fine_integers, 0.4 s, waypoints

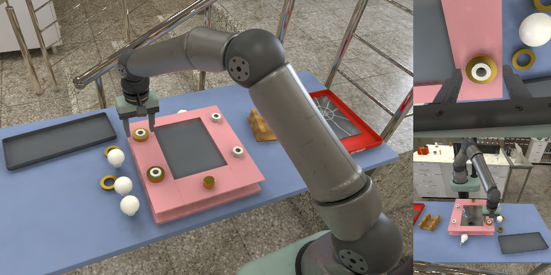R 608 266 954, 0 0 -100, 2 100 0, 60. Base. Camera -72 414 1626, 62 -34 -71, -41 -91 8
60761,26584,95446,-356,-31403,26,6021,0,0,0

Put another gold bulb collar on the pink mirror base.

62142,33393,96868,-357,-31392,23,6021,1,7,1
